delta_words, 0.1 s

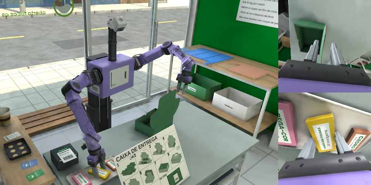R -162 979 1010, 19 98 -9, 44 0 90, 54. L 328 745 1563, -18 96 -19, 77 2 -63, 34. Base. Camera 1001, 2 44 90, 100 -5 0

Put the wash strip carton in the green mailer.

R up 6 close 10 L right 0 B500500500
